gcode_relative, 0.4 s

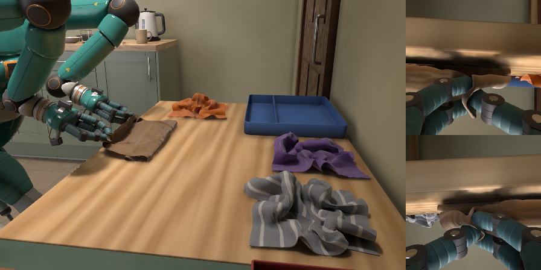R 450 -99 37, 92 1 -39, -1 100 1, 0, tips 0 -2 141, 12 7 145, -12 8 145. L 451 78 39, 92 -1 -38, 1 100 0, 0, tips 0 3 141, 12 -8 145, -12 -7 144. Base. Camera 824 -862 318, -15 93 -32, 99 16 -1

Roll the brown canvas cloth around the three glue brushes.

T1 G91 G1 X-1.2 Y0.3 Z-2.3 A0.0 B0.7 C0.0 S0.0
T2 G91 G1 X-1.4 Y0.3 Z-2.3 A0.0 B0.5 C-0.1 S0.0
T2 M100 (index) 0.0 1.0 -0.4
